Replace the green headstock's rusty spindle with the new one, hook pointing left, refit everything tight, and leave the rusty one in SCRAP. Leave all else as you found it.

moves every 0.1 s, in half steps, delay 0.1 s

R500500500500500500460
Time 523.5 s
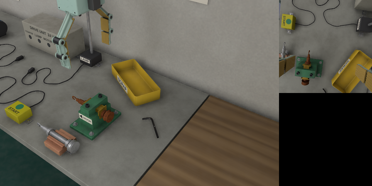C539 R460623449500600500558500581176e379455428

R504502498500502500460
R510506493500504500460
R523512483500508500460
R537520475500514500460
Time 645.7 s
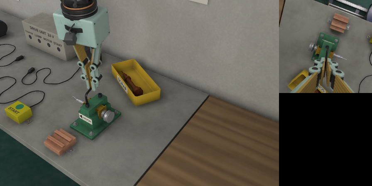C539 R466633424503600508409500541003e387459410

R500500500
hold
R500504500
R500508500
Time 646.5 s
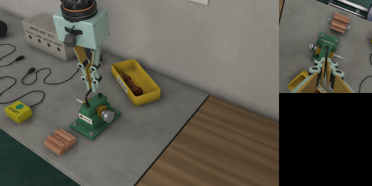C539 R466634424504600508409500541003e387460410

R505502494500520500500
R505504494499522502500
R506504495495520504500
R507506498491516505500
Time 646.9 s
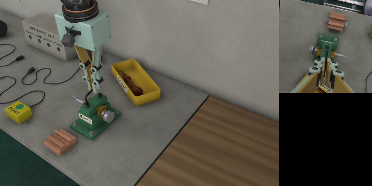C539 R468634423504600507416499554003e388460409

R500508503489502504500
R496508505492488504500
R495504504497488500500
hold
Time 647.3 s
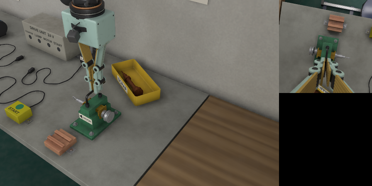C539 R468635424500600499416500554003e390463414

hold
hold
R498502499
R498502499499498502510
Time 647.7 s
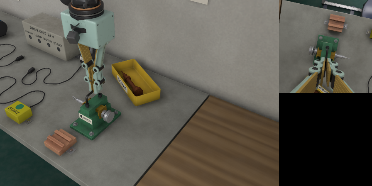C539 R468635423500600500415500553003e390463413

R498502499500500500508
R498502499500500500500
hold
hold
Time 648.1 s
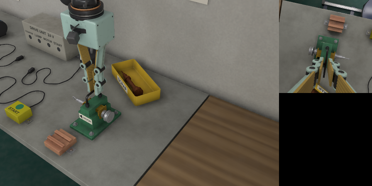C539 R468636423500600500415500553014e390463414

R500494500
R500488500
R500482500
R499480502500500500486
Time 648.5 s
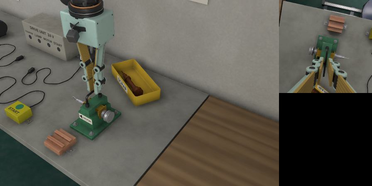C539 R468634423500600500415500553014e389462414

R487486500
R473494499
R452500501
R438500503
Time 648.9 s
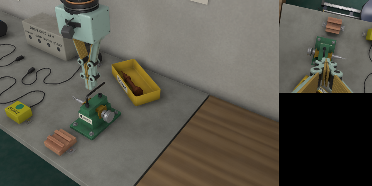C539 R464632423501600500415500553000e386459413

R443498502
R462502501
R491512505499494504500
R511520511499486504500
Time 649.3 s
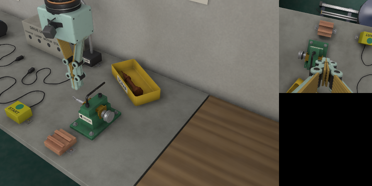C539 R454632424501600500415501552000e381454414

R527526514500484503500
R537524511500484500500
R560514498500484500500
R579506482500484500500
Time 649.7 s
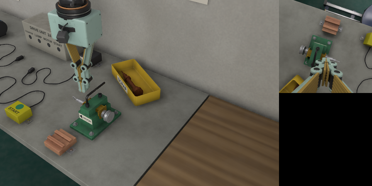C539 R460637426500600500409500542000e386460416

R575502452501484498500
R555500429501484498500
R521498413501484496500
R487500412501484496500
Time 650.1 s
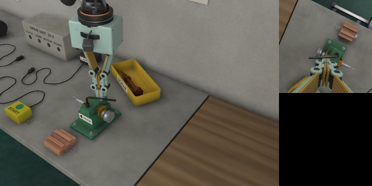C539 R474637415498600500405498531000e394467410

R449500425500484497500
R426498446498484499500
R412498483498484499500
R411498517497484500500
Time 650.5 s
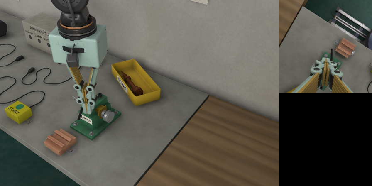C539 R463637401500600501402500519000e390462400

R426500554496484502500
R450500578498484503500
R486502590499484504500
R520500589499484504500
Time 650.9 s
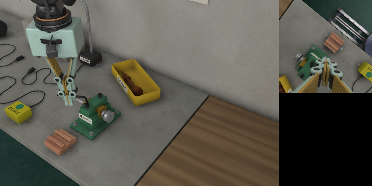C539 R449637413501600500400501507000e383455406

R555500573500484503500
R577500547502484501500
R588502510502484501500
R588502477503484500500
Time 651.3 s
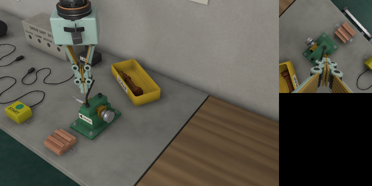C539 R462637426500600499400500495000e387460416

R569502442504484498500
R544500420502484497500
R508500410501484496500
R473500414501484496500
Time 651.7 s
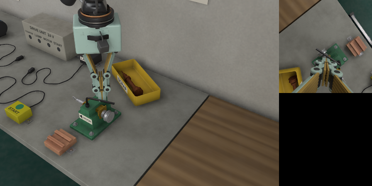C539 R474637413499600500401499483000e394467409

R440500434500484497500
R419498458498484499500
R411498497498484499500
R414498530499484502500
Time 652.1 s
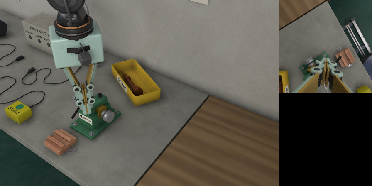C539 R461637401501600501404501471000e389461400

R434500563498484503500
R462502582498484503500
R499500590499484504500
R533498586500484503500
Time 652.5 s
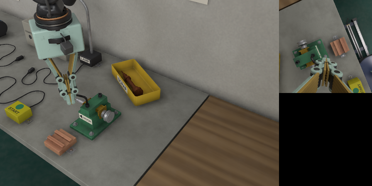C539 R449637415501600500408501460000e382455407

R565502563500484503500
R583502536502484501500
R590502498503484500500
R582502465503484500500
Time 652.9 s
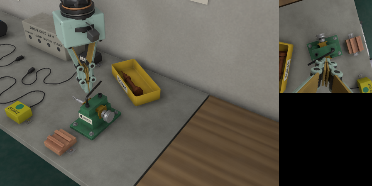C539 R463637426499600499414499450000e387461416

R560500432504484498500
R533500414502484497500
R494498410501484496500
R462500418501484496500
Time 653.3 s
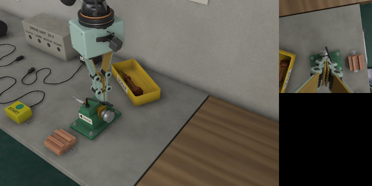C539 R474637411499600500420499440000e394467408

R431500442500484497500
R415498470498484499500
R411500510497484500500
R420498539497484500500
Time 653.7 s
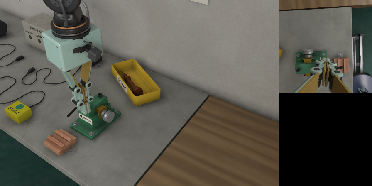C539 R460637402501600501428501430000e388460400

R442500559498484503500
R467500563499484504500
R490500553499484504500
R499500537500486503500
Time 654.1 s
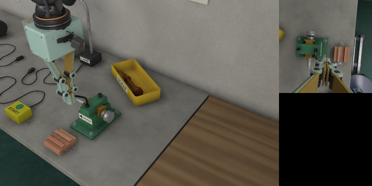C539 R449637413501600500437501422000e382455407

R504500518500490503500
R501502506
R500500500502500501500
hold
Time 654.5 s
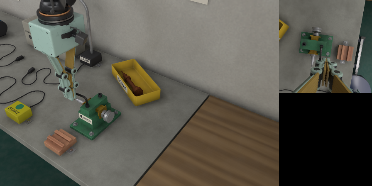C539 R449637416500600499442499419000e383455410

hold
R499492502
R500484500
R500476500
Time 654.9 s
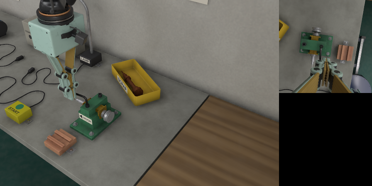C539 R449636416500600500442500419000e382455410

R503476500500500500524
R513484503
R525492504
R535500504
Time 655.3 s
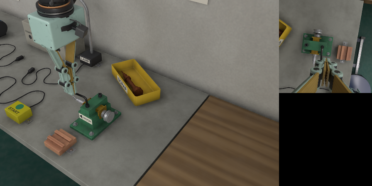C539 R451632417500600500442500419004e380453410

R536500502
R524500501
hold
hold
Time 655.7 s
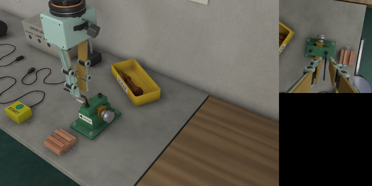C539 R457632417499600500442499419024e383456410

hold
hold
hold
hold
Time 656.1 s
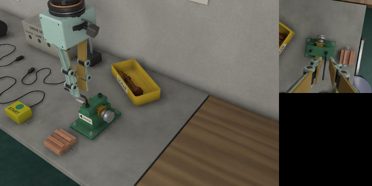C539 R457632417500600500442500419024e383455410

R500510500500496500500
R500518500500492500500
R498524499500490500500
R498522499500490500500
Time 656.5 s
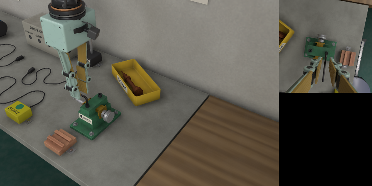C539 R457634417500600500445500417024e384456410

hold
R500504500
hold
R500500500501500498476
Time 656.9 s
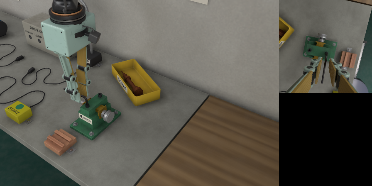C539 R456637417500600500448500415024e386458410

hold
R500498500500500500500
hold
hold
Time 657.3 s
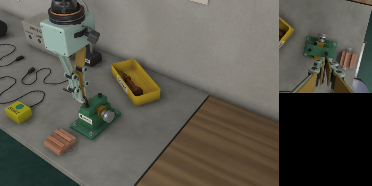C539 R456637417500600500448500415005e385458410

hold
hold
hold
hold
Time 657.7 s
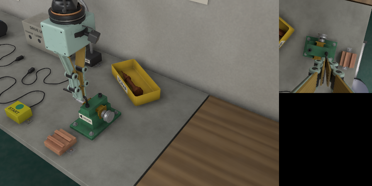C539 R456637417500600500448500415003e385458410

hold
R503500502500516500500
R506500505500536500500
R508500509500554500500
R511500509501564498500
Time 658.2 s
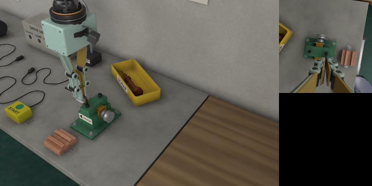C539 R457636418499600500437499422003e386458411

R512500507500568497500
R514500505501568498500
R515500504501570498500
R514500501500570497500
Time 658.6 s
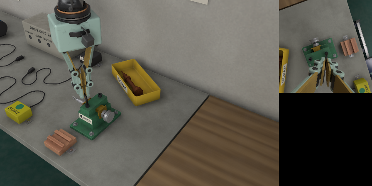C539 R459637419499600500408499461003e387460412

R514502501498570496500
R516502499497570498500
R515502497498572499500
R514502495498574499500
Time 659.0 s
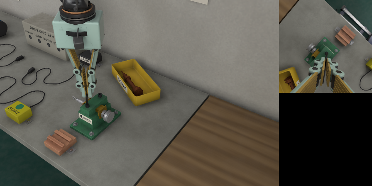C539 R462636420499600500400499509003e388461412

R513502493497574498500
R513502493494572498500
R510502493496564499500
R508502493496552499500
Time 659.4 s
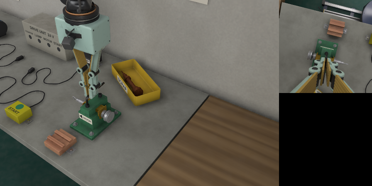C539 R465636419500600502417499555003e389462410

R504502495497534500500
hold
R503502500
R503502500496510502500
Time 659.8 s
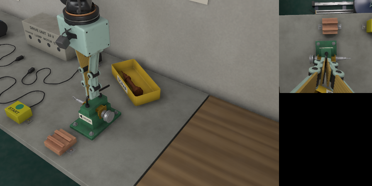C539 R466636418501600502430499571003e389462410

hold
hold
R499502502496496502500
R498502503496486502500
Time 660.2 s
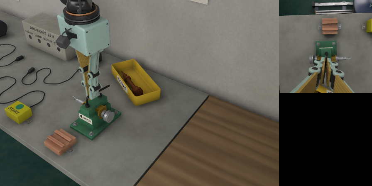C539 R466636418501600501430500571003e389462410

R498502503497486500500
R499502502500494500500
hold
hold
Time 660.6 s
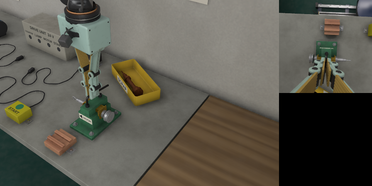C539 R466637418500600499425501566003e389462411

R500498500
R500494500
R500488500
R500486500
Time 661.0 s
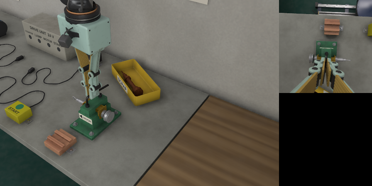C539 R466636418500600500425500566003e389462411

R503490502500508500500
R508492506500518503500
R516494512500532503500
R524494518498544503500
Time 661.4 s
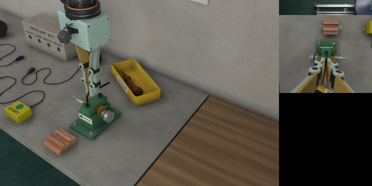C539 R467634419500600500429500570003e388461411

R530496520498554503500
R531500522499558502500
R530504520499556502500
R527504521500550500500
